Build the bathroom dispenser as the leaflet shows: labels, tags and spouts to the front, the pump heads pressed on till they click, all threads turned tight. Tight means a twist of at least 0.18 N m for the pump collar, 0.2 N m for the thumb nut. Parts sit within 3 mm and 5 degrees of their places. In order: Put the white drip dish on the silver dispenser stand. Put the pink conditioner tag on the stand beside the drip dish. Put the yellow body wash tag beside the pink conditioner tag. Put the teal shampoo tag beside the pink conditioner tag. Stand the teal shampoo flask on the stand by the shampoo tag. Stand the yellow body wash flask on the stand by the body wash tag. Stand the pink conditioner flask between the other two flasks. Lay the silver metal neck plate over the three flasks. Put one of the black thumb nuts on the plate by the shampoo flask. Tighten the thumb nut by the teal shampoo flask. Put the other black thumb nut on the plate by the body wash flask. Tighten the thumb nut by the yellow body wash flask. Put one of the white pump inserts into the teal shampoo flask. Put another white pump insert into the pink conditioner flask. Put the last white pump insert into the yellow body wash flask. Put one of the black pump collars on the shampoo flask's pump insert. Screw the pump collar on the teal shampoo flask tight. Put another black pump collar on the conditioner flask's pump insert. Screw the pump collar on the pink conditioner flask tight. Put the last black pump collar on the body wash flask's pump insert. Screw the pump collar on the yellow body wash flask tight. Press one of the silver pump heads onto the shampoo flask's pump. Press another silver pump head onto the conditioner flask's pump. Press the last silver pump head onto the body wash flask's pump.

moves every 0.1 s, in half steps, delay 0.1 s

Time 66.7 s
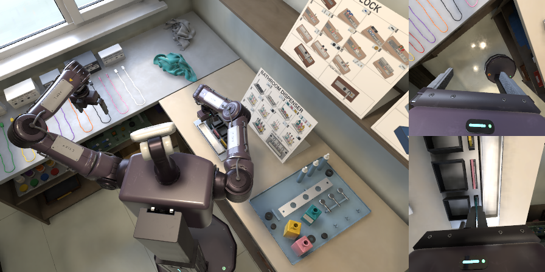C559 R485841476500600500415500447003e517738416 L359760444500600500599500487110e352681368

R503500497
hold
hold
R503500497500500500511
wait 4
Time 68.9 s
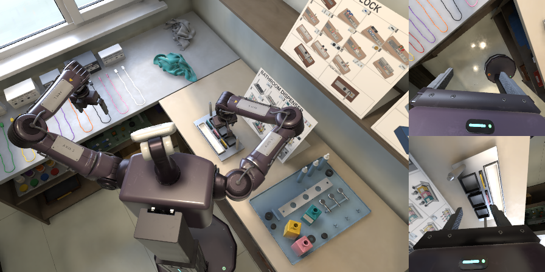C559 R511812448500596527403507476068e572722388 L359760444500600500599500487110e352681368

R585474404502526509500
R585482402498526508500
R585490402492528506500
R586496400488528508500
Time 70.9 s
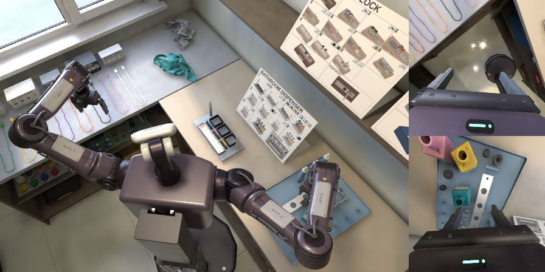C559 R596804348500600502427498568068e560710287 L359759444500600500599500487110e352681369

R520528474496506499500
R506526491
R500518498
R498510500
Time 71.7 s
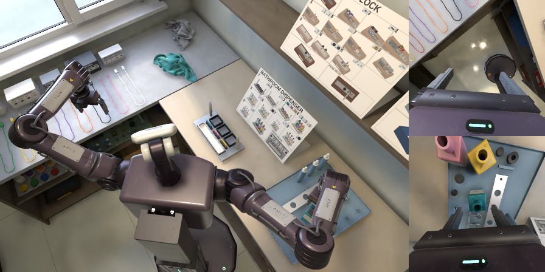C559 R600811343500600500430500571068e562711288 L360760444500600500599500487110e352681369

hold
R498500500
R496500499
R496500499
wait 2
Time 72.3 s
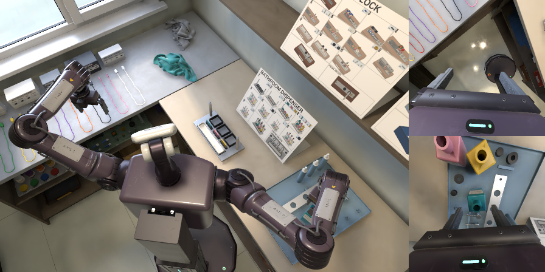C559 R600811343500600500430500571068e562711288 L360759444500600500599500487110e352681369

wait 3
R500512500
R500526500
R500538500
R498546498e515516507
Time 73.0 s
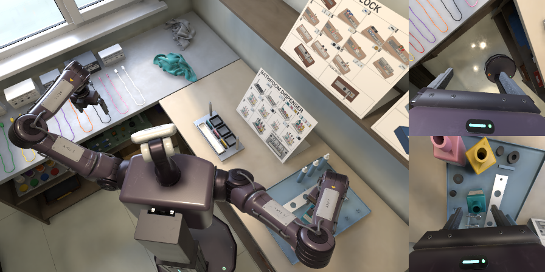C559 R600815343500600500430500571068e564713289 L359760444500600500599500487110e352681369

R500542498e515518507
R500534498e511514505
R498524498
R498514498
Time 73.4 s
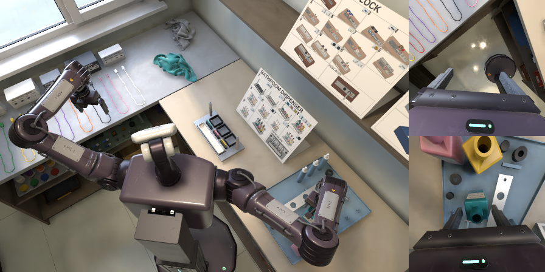C559 R600824343500600500430500571068e566716290 L360759444500600500599500487110e352681369

R498508498
R498504500
hold
hold
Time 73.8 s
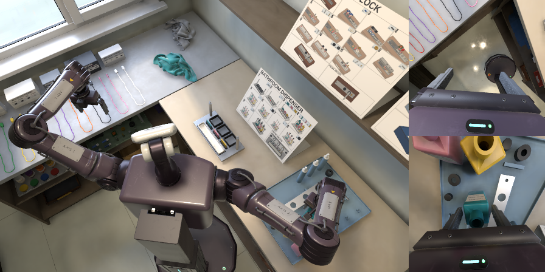C559 R600826343500600500430500571068e567716291 L360760444500600500599500487110e352681369

R500500498500498500460
R500500498500498500460
R498498498502500500460
hold
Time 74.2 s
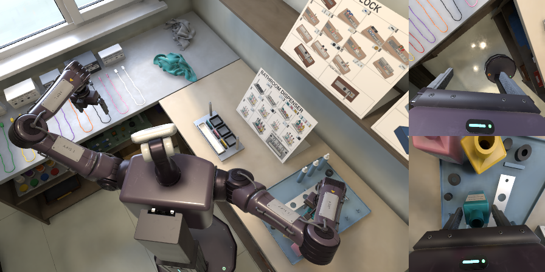C559 R600826343500600500429500571068e567716291 L360759444500600500599500487110e352681369

hold
R498500500500500500460
R498500500500500500490
R500500500500500500490
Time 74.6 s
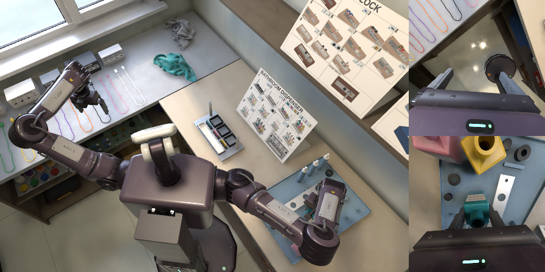C559 R600826343500600500429500571051e567716290 L360759444500600500599500487110e352681369

R500500500500500500490
hold
R498500498
hold
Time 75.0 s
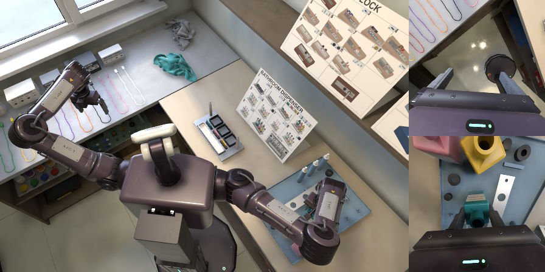C559 R600826343500600500429500571051e567716291 L360760444500600500599500487110e352681369

hold
hold
R500484500
R495468505
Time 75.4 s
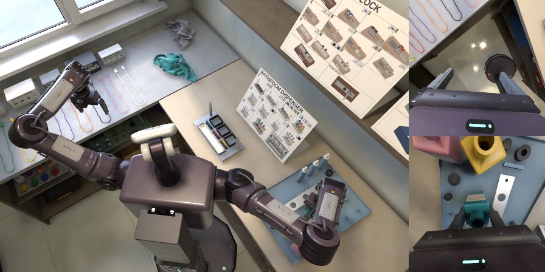C559 R600826343500600500429500571051e566716290 L360760444500600500599500487110e352681369

R476466534502502500500
R456472566506504499500e509512504
R443482590509504498500e523524517
R436490602508504500500e538526533
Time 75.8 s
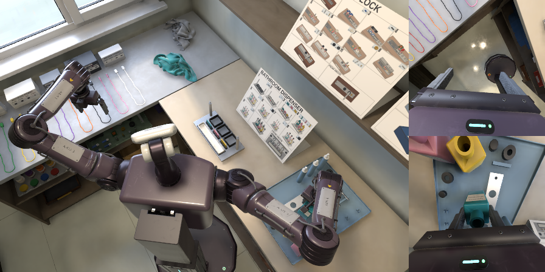C559 R593819354501600504431498572051e568717292 L359759444500600500599500487110e352681369

R434494604508504500500e545528545
R435494606510504500500e548530558
R434494604510504500500e549532566
R434492604511504498500e548536578
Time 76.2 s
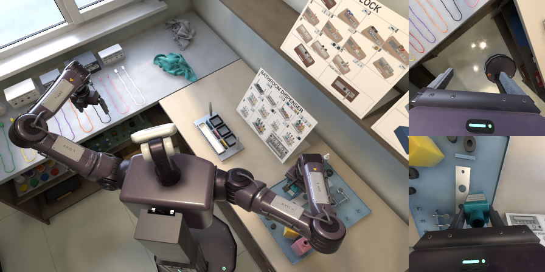C559 R579818378501599510433493574051e579724304 L360759444500600500599500487110e352681369

R434492604511504498500
R433494606510506500500
R433494606510506500500
R434492604510504500500
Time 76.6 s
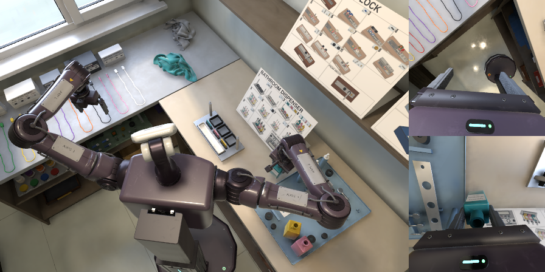C559 R565817403502598517436488576051e588732327 L360760444500600500599500487110e352681369

R434492604510504500500
R434492604511504498500
R434492604511504498500
R434492604510504500500e476524618
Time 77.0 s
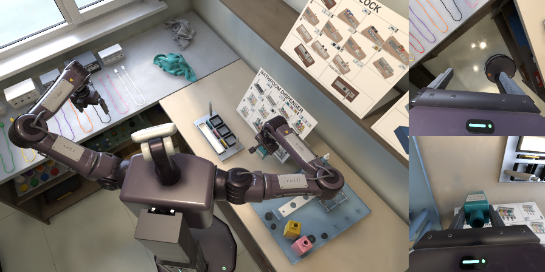C559 R550815427504597525438483577051e589741353 L360760444500600500599500487110e352681368

R432492602508504502500e466512615
R429492599506504501500e456496615
R422490593502504500500e443470618
R417488588496504501500e426448619 Le501500506
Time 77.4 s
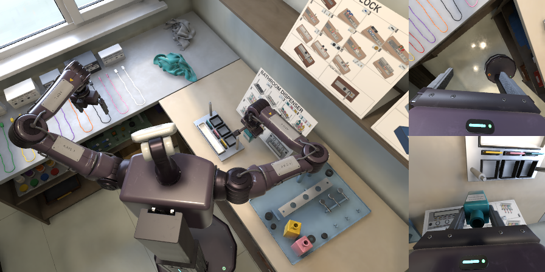C559 R535814450504596528441479578051e579739380 L359759444500600500599500487110e352681368

R412486581489504504500e409438613
R410482574485504503500e390440606
R407482567479504503500e370442596
R404482562476504505500e350448583
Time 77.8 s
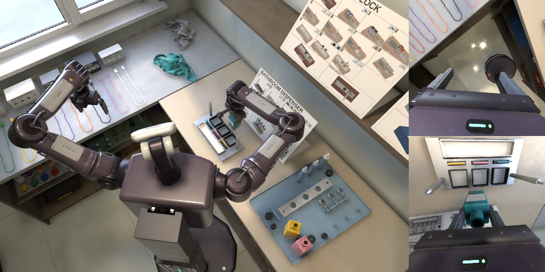C559 R515812469503598518444487582051e556725403 L359760444500600500599500487110e352681368

R411482558479504503500e341468567
R424490548481504502500e344492547
R448506529489502502500e387516528
R475522513496500501500e440528513
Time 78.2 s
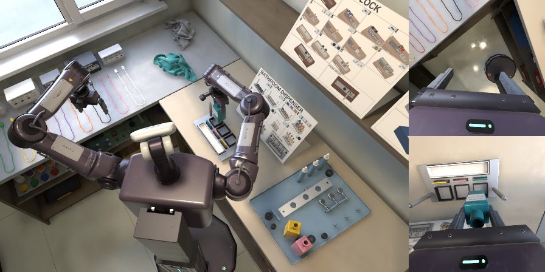C559 R497809482501600502447499585051e525722414 L359760444500600500599500487110e352681368

R496528501e468524507
R503520497500500502500
R503510497
R501506496
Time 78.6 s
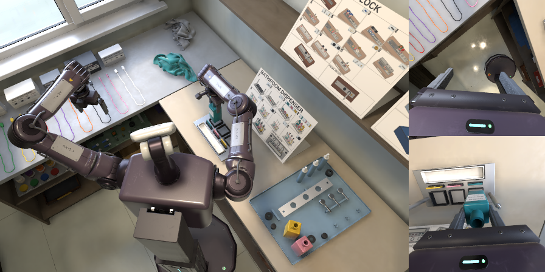C559 R495814483500600500447500585051e523725415 L359759444500600500599500487110e352681368

hold
hold
hold
hold
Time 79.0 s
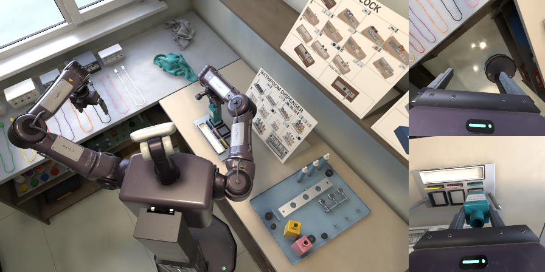C559 R495815483500600500447500585051e523725415 L359760444500600500599500487110e352681368

hold
hold
R503498495
R506498493
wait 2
